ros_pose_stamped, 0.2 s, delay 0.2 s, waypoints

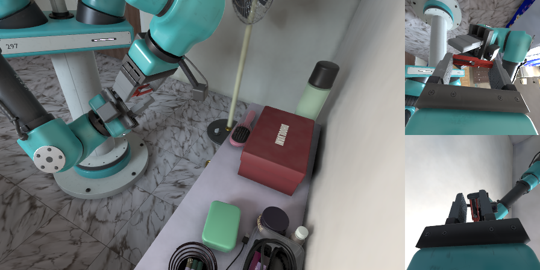R 662 132 256, 1 87 50, -73 -33 59, 28. L 685 119 290, -38 -40 -83, 52 -84 16, 72. Camera 1103 31 521, -65 39 -65, 45 89 8
right_pose: {position: {x: 0.6620, y: 0.1320, z: 0.2561}, orientation: {x: -0.197, y: 0.462, z: 0.792, w: 0.348}}
right_gripper: {position: 0.0276}
left_pose: {position: {x: 0.6846, y: 0.1190, z: 0.2896}, orientation: {x: 0.926, y: 0.242, z: -0.246, w: 0.153}}
left_gripper: {position: 0.0719}

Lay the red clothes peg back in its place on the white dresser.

right_pose: {position: {x: 0.6589, y: 0.0920, z: 0.2375}, orientation: {x: -0.194, y: 0.463, z: 0.794, w: 0.341}}
left_pose: {position: {x: 0.6926, y: 0.1272, z: 0.2979}, orientation: {x: 0.927, y: 0.243, z: -0.240, w: 0.153}}
left_gripper: {position: 0.0708}
